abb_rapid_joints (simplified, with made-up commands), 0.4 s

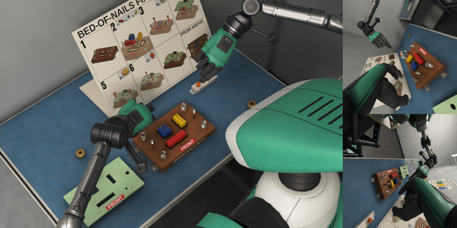R joints 103 78 -88 109 130 -66 -94, 464 -224 142, 41 20 -89, -35 94 4, 22, tips 15 21 124, 15 73 125, 6 43 74, -10 40 66, -21 39 59. L joints 96 53 -86 116 92 -41 -41, 492 29 117, 47 -14 -87, 9 99 -11, 51, tips 15 -15 124, 24 -80 125, 6 -83 125, -10 -40 66, -22 -39 59. Torso joints 237. Camera -102 498 1156, 42 -43 -80, -73 -68 -1
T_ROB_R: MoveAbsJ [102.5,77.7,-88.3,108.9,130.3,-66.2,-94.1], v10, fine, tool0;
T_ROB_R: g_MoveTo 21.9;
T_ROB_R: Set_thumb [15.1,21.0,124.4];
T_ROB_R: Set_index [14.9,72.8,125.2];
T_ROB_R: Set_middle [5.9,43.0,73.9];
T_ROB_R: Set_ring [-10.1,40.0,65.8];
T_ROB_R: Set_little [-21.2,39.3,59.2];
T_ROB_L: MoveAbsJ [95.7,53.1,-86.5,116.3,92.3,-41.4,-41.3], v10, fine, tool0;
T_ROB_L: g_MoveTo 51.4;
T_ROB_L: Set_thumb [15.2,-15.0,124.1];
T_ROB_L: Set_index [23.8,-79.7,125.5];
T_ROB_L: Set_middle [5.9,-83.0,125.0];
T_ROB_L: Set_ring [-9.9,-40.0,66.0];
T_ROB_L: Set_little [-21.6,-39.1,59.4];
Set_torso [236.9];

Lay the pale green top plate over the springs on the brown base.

T_ROB_R: MoveAbsJ [102.1,78.8,-88.2,107.6,130.9,-67.8,-96.0], v40, fine, tool0;
T_ROB_R: Set_thumb [15.2,20.8,124.4];
T_ROB_R: Set_index [14.7,72.3,125.1];
T_ROB_R: Set_middle [5.7,43.5,73.7];
T_ROB_R: Set_ring [-10.2,40.8,65.2];
T_ROB_R: Set_little [-21.2,39.0,58.6];
T_ROB_L: MoveAbsJ [97.5,57.8,-89.8,121.0,78.7,-39.7,-15.7], v80, fine, tool0;
T_ROB_L: g_MoveTo 35.1;
T_ROB_L: Set_thumb [15.2,-21.9,124.1];
T_ROB_L: Set_index [23.8,-70.3,125.5];
T_ROB_L: Set_middle [5.9,-71.5,125.0];
T_ROB_L: Set_ring [-10.0,-40.0,66.2];
T_ROB_L: Set_little [-21.0,-38.9,59.4];
Set_torso [238.4];
